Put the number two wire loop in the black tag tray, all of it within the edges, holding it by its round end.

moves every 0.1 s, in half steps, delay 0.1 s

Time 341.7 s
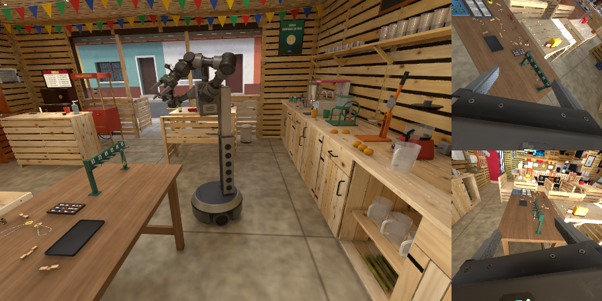C521 R356554692488523403405468505110e350573808 L395525556432557455435480573110e504488583

hold
B500500502
B500500506
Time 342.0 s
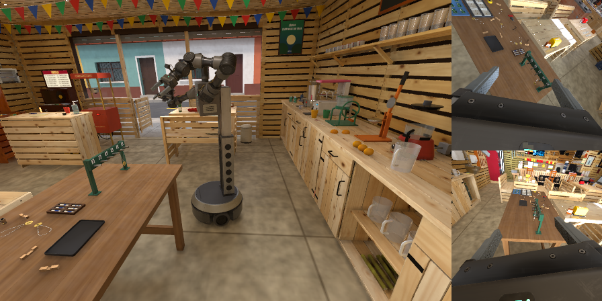C521 R356554692488523403405468505110e350573808 L395525556432557454435480573110e504488583

B500500513
B500500520
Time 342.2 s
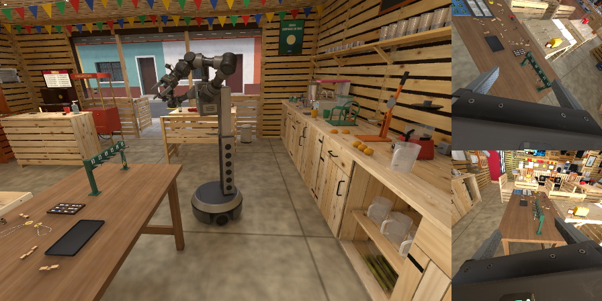C521 R356554691489523403405468504110e350573807 L397525556432557454434480572110e505488583

B500500526
L503500498 B500500532
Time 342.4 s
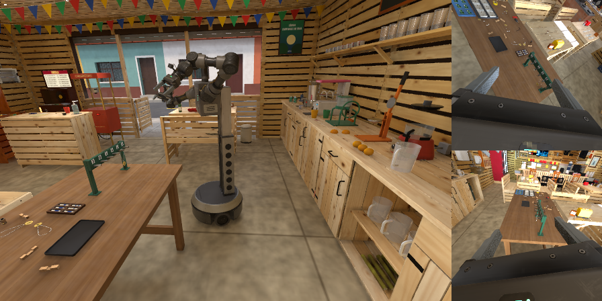C521 R357554688492523403405468501110e347573804 L402525554434557451432480570110e508488585

R502500499 B500500538
B500500545
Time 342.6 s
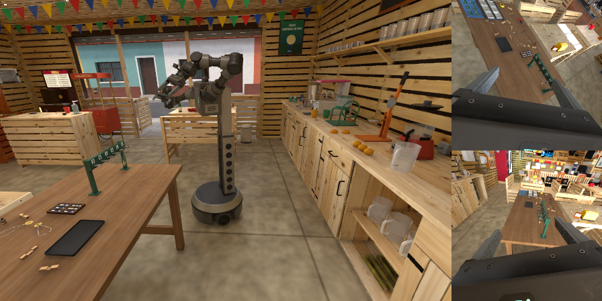C521 R359554682497523403405468496110e344573798 L411525550436557448428480567110e514488587

R502500499 B500500550
L503500500 B500500554
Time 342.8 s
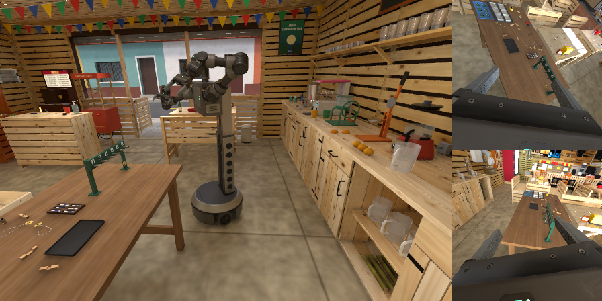C521 R361554675503523403406468489110e339573790 L423525547440557444424480561110e523488590

B500500559
B500500564
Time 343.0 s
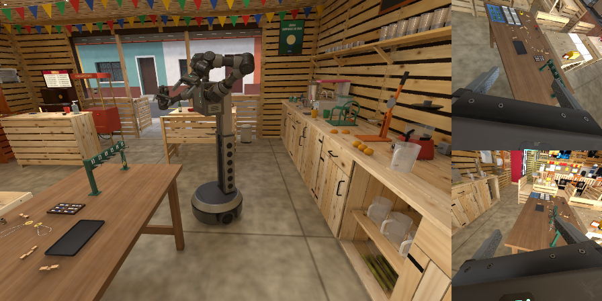C521 R365554666512523403407468481110e333573780 L437526544445557439419480555110e533488595

B500500569
B500500573
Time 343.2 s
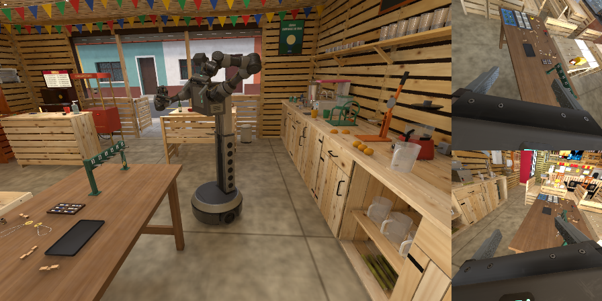C521 R371554657521523405409468472110e328573767 L454526542451557434414480547110e545488602

R502498499 L503500500 B500500576
B500500578
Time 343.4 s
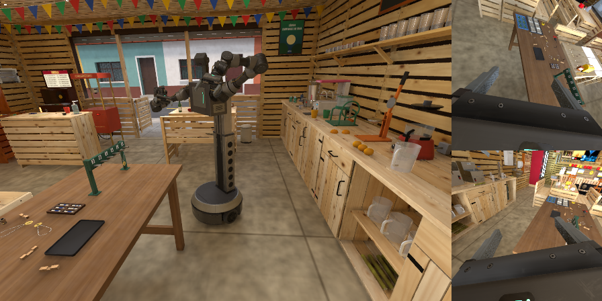C521 R378554647531523408413468463110e324573752 L474526542459557429409480537110e557488611

B500500582
B500500584
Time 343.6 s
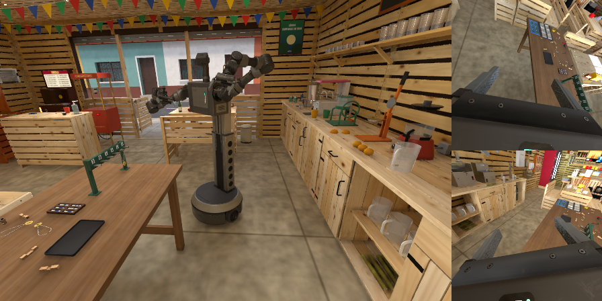C521 R388554637542523412418468453110e321573735 L495526544467557425406480526110e568489623

L501498502 B500500585
B500500587
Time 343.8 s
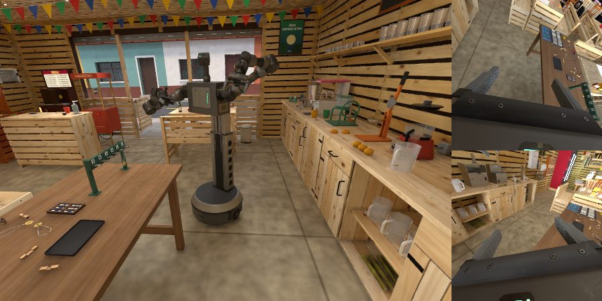C521 R398554627553523418424468443110e320573717 L516526549477557421403480514110e580489636

B500500586
B500500587
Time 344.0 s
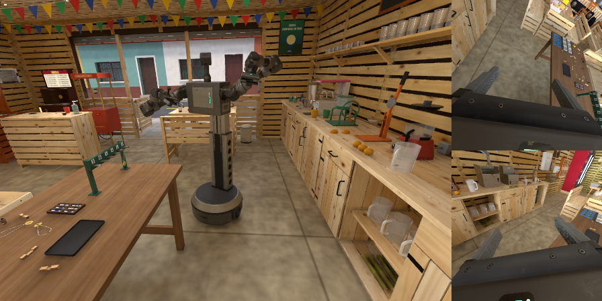C521 R411554619563523426433468433110e321573698 L538525557487557419402480501110e589489652

B500500585
B500500586
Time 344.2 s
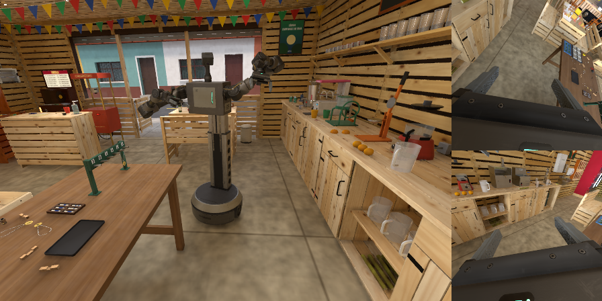C521 R424554613572523434442468425110e325573680 L558525568498557418403480489110e597489668

B500500584
B500500583
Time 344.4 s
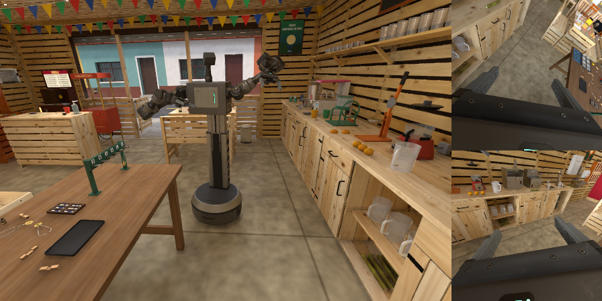C521 R438554609580523444452468418110e331573662 L576525581508557418405480476110e602489685

B500500579
B500500577
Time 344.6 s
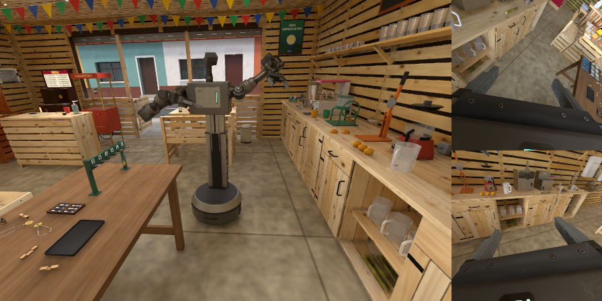C521 R451554606586523454462468413110e339573646 L592525596518557420408480465110e605489703

B500500574
B500500571
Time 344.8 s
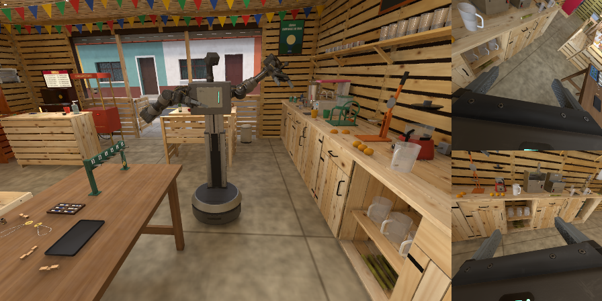C521 R461554606589523462469468410110e348573632 L602525607525557422412480457110e606489719

B500500566
L499500498 B500500561
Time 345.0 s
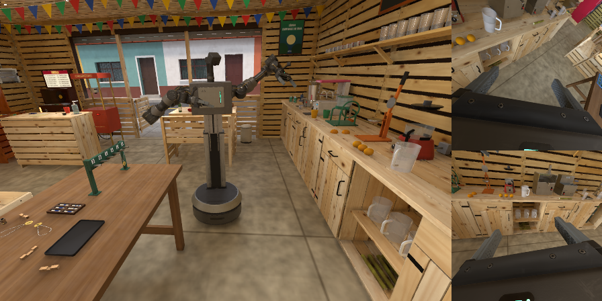C521 R476554606594523474482468407110e358573620 L616525626535557426418480446110e605489734

B500500556
R497500500 B500500552
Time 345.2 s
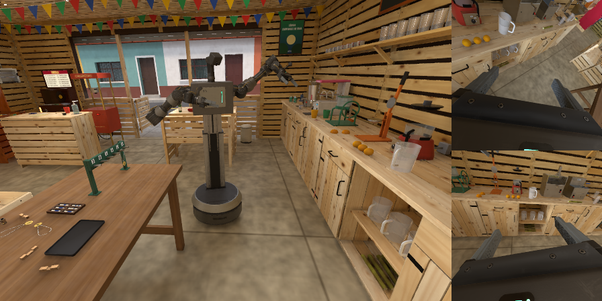C521 R486554607596523482490468406110e368573610 L623526639541557429423480439110e603489747

B500500546
R497500500 B500500540
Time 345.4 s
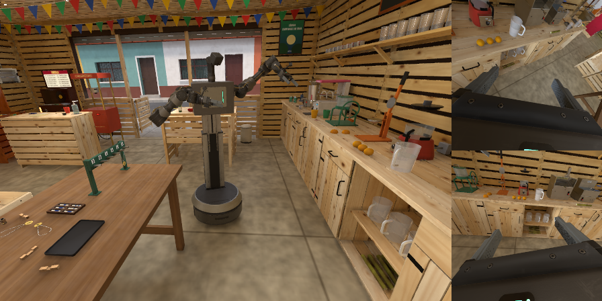C521 R494554609597523489497468405110e376573603 L629526651547557432428480433110e600489757

B500500534
L499500498 B500500528
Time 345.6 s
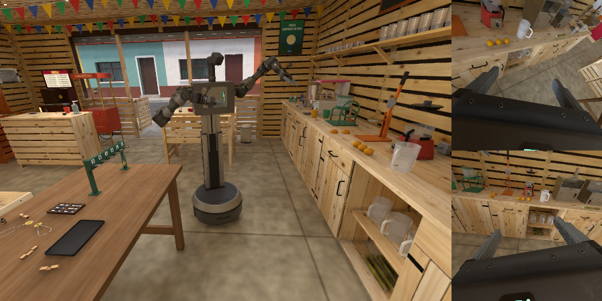C521 R500554611597523495502468405110e384573597 L632526661550557435432480429110e598489766

B500500522
L498500497 B500500515
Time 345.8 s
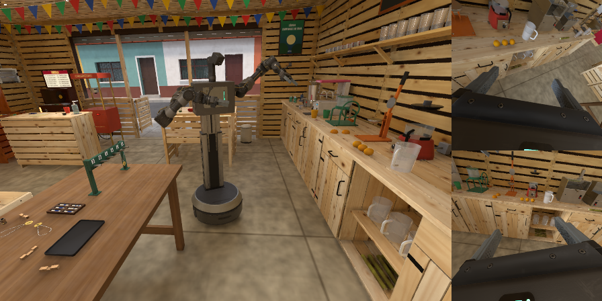C521 R504554612597523499506468405110e389573594 L634526668553557437435480427110e596489771

R497500500 L498498497 B500500508
B501500503
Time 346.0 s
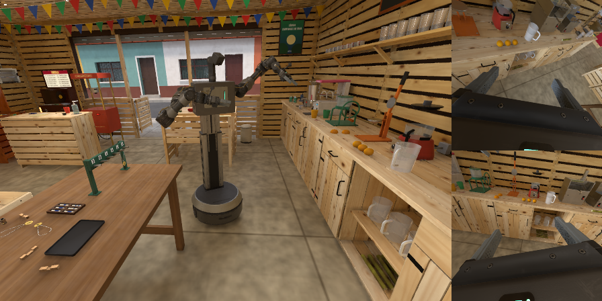C521 R506554613597523500508468405110e392573592 L635526670554557438436480426110e594488774

B505500500
B512500500
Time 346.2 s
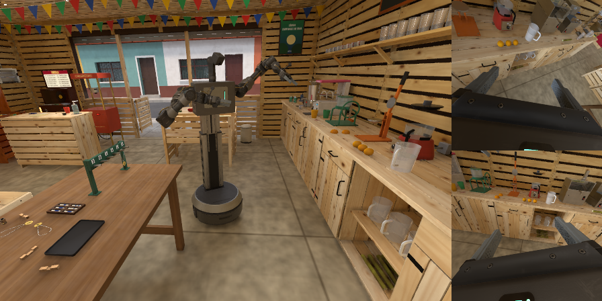C521 R506554613597523501508468406110e392573592 L635525671554557438437480425110e594488775

L502502496 B519500500
B526500500
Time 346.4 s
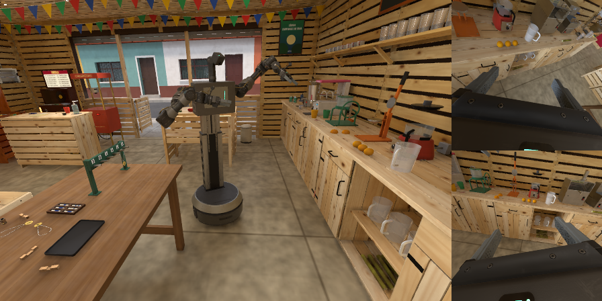C521 R507553611597523501508468406110e393573590 L636525669555557438437480425110e595488773

B533500499
B539500499
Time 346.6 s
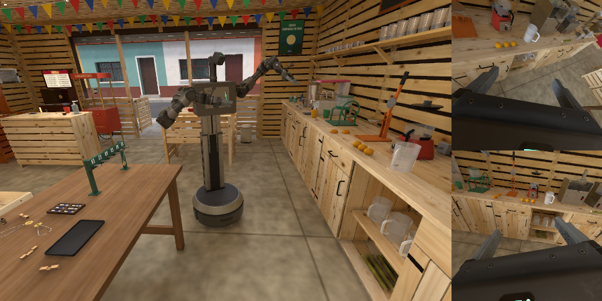C521 R509554605597523501508468406110e395573585 L638525663554557438437480425110e597488768

B545500500
B550500500
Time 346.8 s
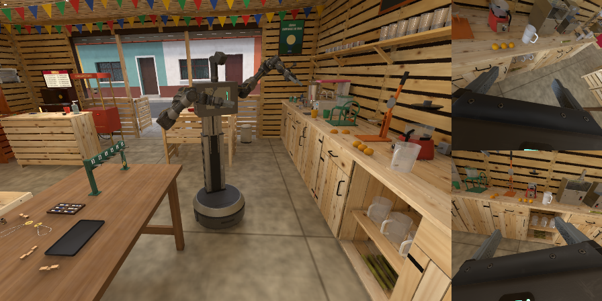C521 R512554596597523501508468406110e398573577 L641525654554557438437480425110e600488760

B557500500
B560500500
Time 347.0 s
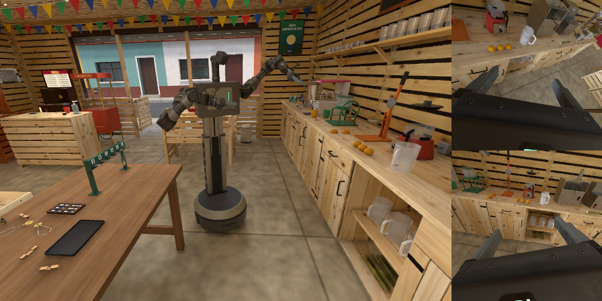C521 R516554586597523501508468406110e402573567 L645525644554557438437480425110e603488750

B564500500
B567500499
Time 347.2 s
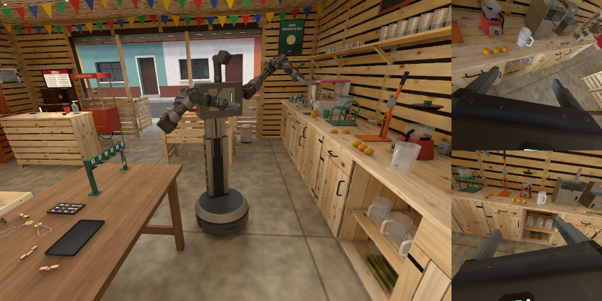C521 R521554573597523501508468406110e406573555 L650525631554557438437480425110e608488738

B570500499
B572500500
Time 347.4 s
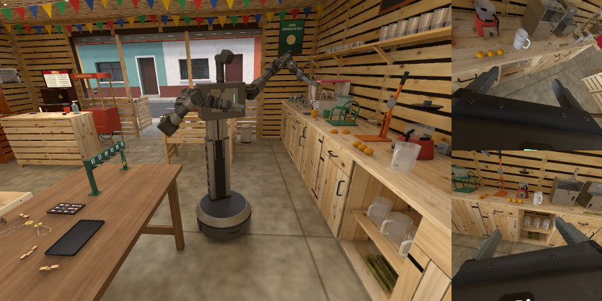C521 R526554560597523501508468406110e411573542 L655525617554557438436480425110e613488724

B573500500
B573500500
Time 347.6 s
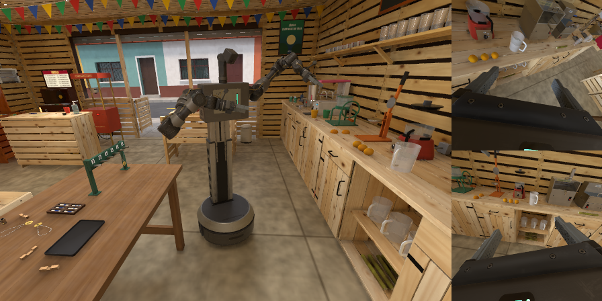C521 R531554545597523501508468406110e416573527 L661525602554557438436480425110e618488710

B574500500
B572500500
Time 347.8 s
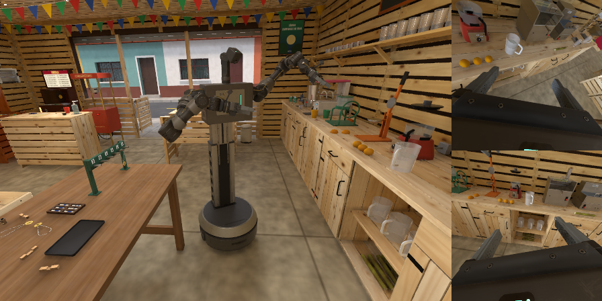C521 R537554530597523501508468406110e422573513 L666525587554557438436480425110e624488695

B571500500
B570500500
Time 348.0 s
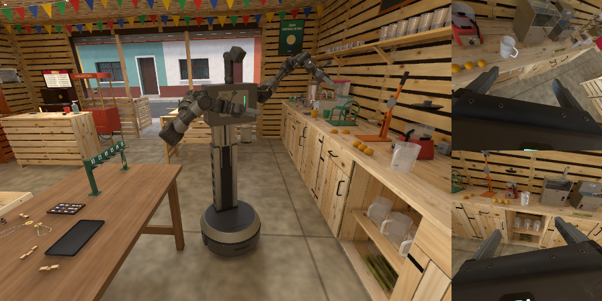C521 R542554516597523501508468406110e427573498 L672526573554557438436480425110e629488681

B566500500
B561500499
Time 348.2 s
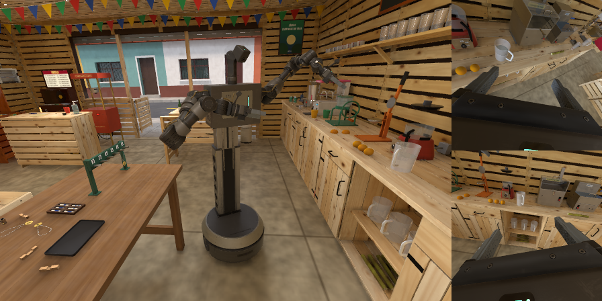C521 R547554502597523501508468406110e433573484 L677525559554557438436480425110e634488666

B557500500
B554500500
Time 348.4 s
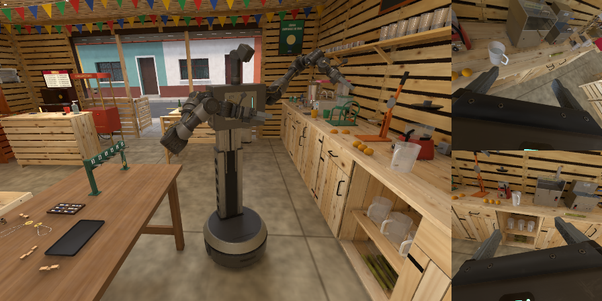C521 R552554489597523501508468405110e437573472 L681526546554557439436480425110e639488654

B548500500
B542500499
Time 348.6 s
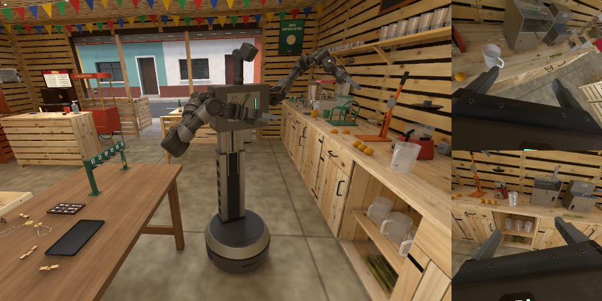C521 R556554479597523501508468406110e441573461 L685525537554557438436480425110e643488643

B536500500
B530500500
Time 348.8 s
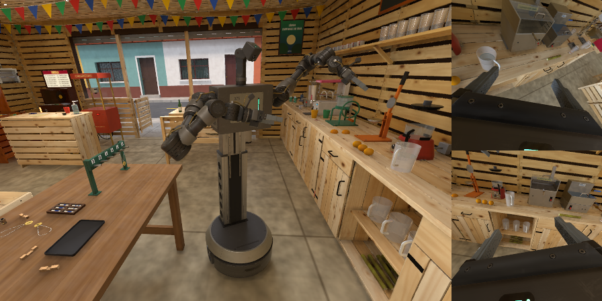C521 R559554471597523501508468405110e444573452 L688526528554557439436480425110e646488634

B523500500
B515500500
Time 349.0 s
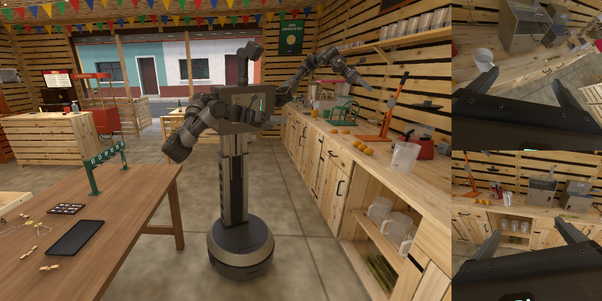C521 R561554465597523501508468405110e447573446 L690526522554557439436480425110e649488628

B508500500
B504500498
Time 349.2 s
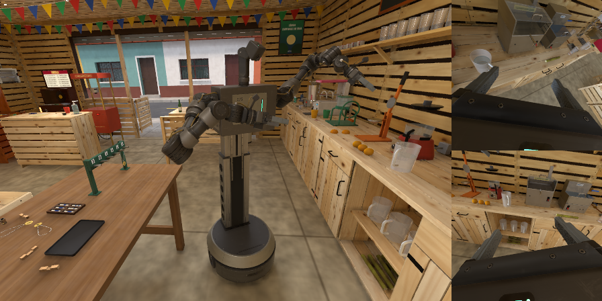C521 R562554463597523501508468405110e448573442 L691526520554557439436480425110e650488625

B504500492
B508500484
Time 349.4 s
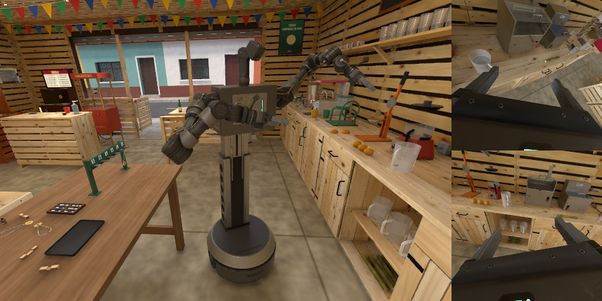C521 R562554462597523500508468405110e448573442 L691525519554557438436480426110e650488624

B513500475
L500502490 B518499466
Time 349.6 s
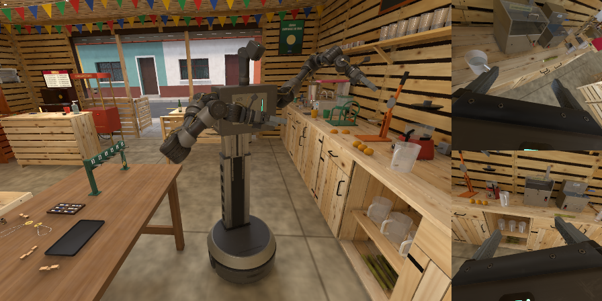C521 R559553460597523497505468405110e446573442 L690525514552557436434480428110e652488620

R498504491 L499502488 B522499458
B526499452
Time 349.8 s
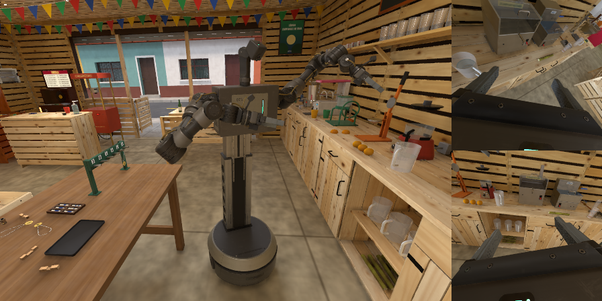C521 R555554454597523492500468405110e441573442 L688526499548557434430480432110e656488610

B530498446
R497498500 B533498438
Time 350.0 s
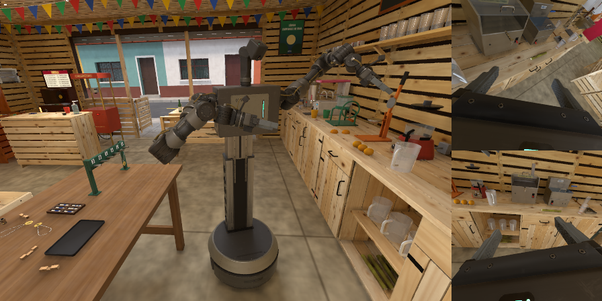C521 R548554446596523485493468405110e434573443 L684525481544557430425480437110e660488594

L498500497 B536498433
L498500494 B539497428
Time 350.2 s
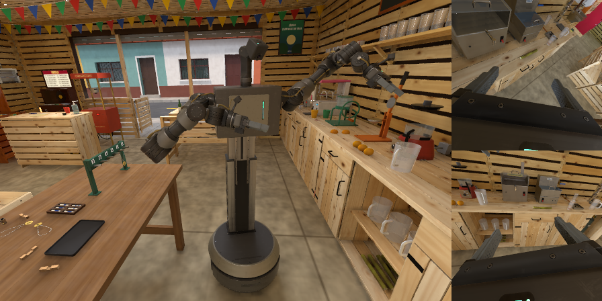C521 R538554437594523476483468407110e425573445 L678525459537557426419480444110e664488575

B541497424
B543497422
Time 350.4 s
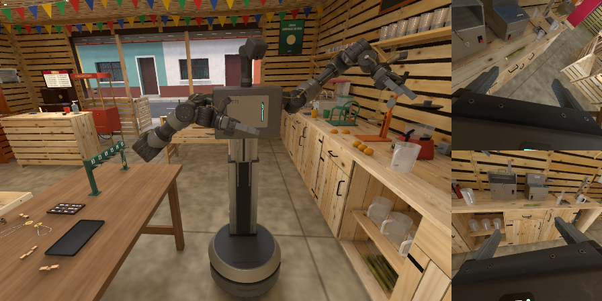C521 R529554430592523468476468408110e414573448 L670526440530557424415480451110e666488552

L496498501 B544497420
B544496418
